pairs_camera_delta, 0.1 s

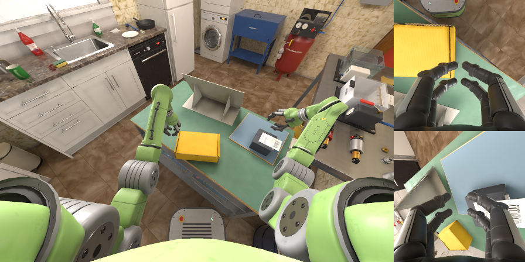R 435 -53 748, -34 13 93, 45 89 4, 30, tips 18 -23 147, 18 23 147, -18 23 146, -18 -23 147. L -137 3 724, 1 58 82, -100 -7 5, 6, tips 19 12 146, 18 -10 146, -18 -11 145, -18 11 145. Base. Head 0 54. Camera 1557, 0 -58 -82

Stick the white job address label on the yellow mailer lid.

R: position x=+30 y=+44 z=-33 rotation rx=+2.9 ry=-5.0 rz=-4.4 grip=+1 thumb thumb_x=+0 thumb_y=+1 thumb_z=+0 index index_x=+0 index_y=+0 index_z=+0 middle middle_x=+0 middle_y=+0 middle_z=+0 ring ring_x=+0 ring_y=-1 ring_z=-1 | L: position x=+0 y=+1 z=-1 rotation rx=+0.1 ry=+0.0 rz=+0.0 grip=+6 thumb thumb_x=+0 thumb_y=+2 thumb_z=+1 index index_x=+0 index_y=-4 index_z=+1 middle middle_x=+0 middle_y=-2 middle_z=+1 ring ring_x=+0 ring_y=+3 ring_z=+1 | base forward=+0 left=+0 turn_left=+0.0
